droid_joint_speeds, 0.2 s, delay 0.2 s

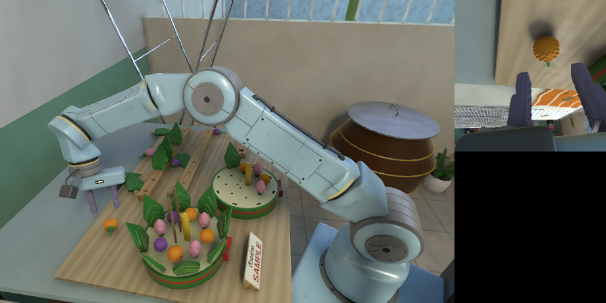R joints -12 54 17 62 -24 88 34, 630 263 83, -24 18 -95, -60 -80 0, 39. Torso joints 441. Base. Camera 121 448 547, 47 -68 -56, -82 -57 1

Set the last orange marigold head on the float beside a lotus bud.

[0.13, 0.63, 0.19, -0.87, -0.17, 1.32, -0.73, 0.46, 0.000, 0.000, 0.000, 0.00]
